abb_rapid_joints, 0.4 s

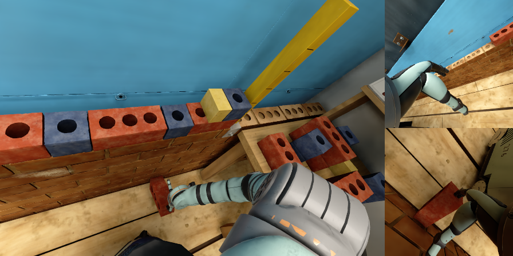R joints 13 41 -47 77 19 -42 -90, 276 -343 208, 64 -29 -71, -65 29 -70, 81, tips 13 -31 89, 17 107 92, 4 110 90. L joints -67 65 133 114 158 -105 40, 318 458 1003, 0 0 -100, -100 0 0, 81, tips 13 10 103, 18 -89 104, 3 -90 105. Torso joints 23. Base. Head -49 38. Camera 291 -64 1067, 16 -60 -79, -66 -66 36
T_ROB_R: MoveAbsJ [13.0,40.5,-47.4,77.1,18.6,-42.3,-89.5], vmax, fine, tool0;
T_ROB_R: g_MoveTo 80.6;
T_ROB_R: Set_thumb [13.2,-31.4,88.9];
T_ROB_R: Set_index [16.9,107.4,91.6];
T_ROB_R: Set_middle [3.8,109.9,90.3];
T_ROB_L: MoveAbsJ [-66.6,65.3,132.9,114.0,158.0,-105.2,40.1], vmax, fine, tool0;
T_ROB_L: g_MoveTo 80.6;
T_ROB_L: Set_thumb [12.7,10.3,103.3];
T_ROB_L: Set_index [17.8,-89.0,104.3];
T_ROB_L: Set_middle [3.5,-89.5,105.2];
Set_torso [22.6];
Set_base [0.0,0.0,0.0];
Set_head [-48.9,37.9];

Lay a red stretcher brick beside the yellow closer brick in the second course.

T_ROB_R: MoveAbsJ [12.0,40.1,-43.4,78.5,10.8,-42.8,-86.4], vmax, fine, tool0;
T_ROB_R: Set_thumb [13.2,-31.3,89.5];
T_ROB_R: Set_index [17.7,84.0,101.9];
T_ROB_R: Set_middle [3.6,80.1,99.3];
T_ROB_L: MoveAbsJ [-66.7,65.4,133.0,114.1,157.9,-105.1,40.2], vmax, fine, tool0;
